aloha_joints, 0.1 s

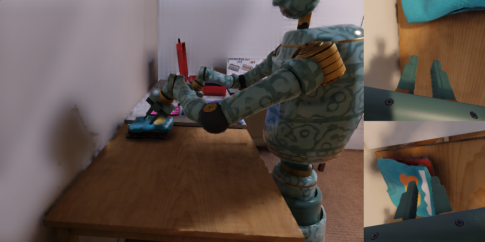R joints 50 38 -49 110 64 -96 -21, 564 -182 134, 56 12 -82, -81 -17 -57, 22. L joints 66 21 -62 87 58 -91 -11, 641 91 143, 59 -8 -80, -80 4 -60, 22. Torso joints 300. Base. Camera 278 944 485, 23 -91 -35, -97 -25 2
[1.148, 0.364, -1.078, 1.524, 1.011, -1.590, -0.196, 0.20, 0.879, 0.664, -0.850, 1.921, 1.111, -1.676, -0.361, 0.20, 0.300, 0.000, 0.000, 0.000]

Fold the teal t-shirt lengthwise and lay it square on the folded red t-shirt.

[1.135, 0.349, -1.100, 1.410, 0.931, -1.396, -0.354, 0.12, 0.813, 0.645, -0.871, 1.897, 0.971, -1.563, -0.391, 0.11, 0.301, 0.000, 0.000, 0.000]
